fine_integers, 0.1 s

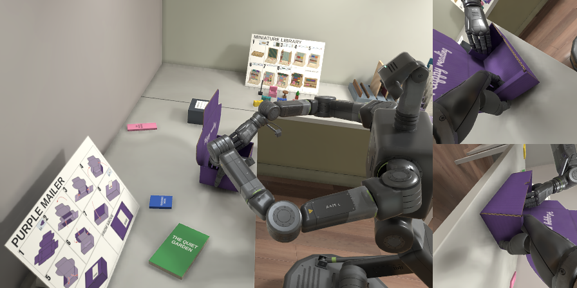R 614 -129 809, 67 2 -74, -2 100 0, 5, tips 16 44 124, 21 63 124, 4 64 124, -13 64 121, -27 66 109. L 598 105 808, 11 12 -99, -8 99 11, 21, tips 14 -36 124, 21 -72 125, 4 -72 125, -13 -70 122, -28 -70 109. Base. Camera 367 1104 1658, 20 -81 -56, -95 -30 9
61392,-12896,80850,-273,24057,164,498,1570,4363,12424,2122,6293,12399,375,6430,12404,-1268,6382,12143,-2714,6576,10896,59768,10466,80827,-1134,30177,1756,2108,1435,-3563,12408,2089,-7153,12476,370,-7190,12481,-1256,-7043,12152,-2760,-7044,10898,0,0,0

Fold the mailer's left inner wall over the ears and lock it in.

61356,-12885,80507,-302,24001,140,0,1678,5895,11811,2083,5424,12120,402,6245,12321,-1216,6170,12088,-2712,6560,10893,59689,10218,80994,-952,30178,421,546,1835,-6263,11208,1989,-6053,12176,388,-6597,12315,-1236,-6670,12061,-2766,-7022,10897,-1,1,2
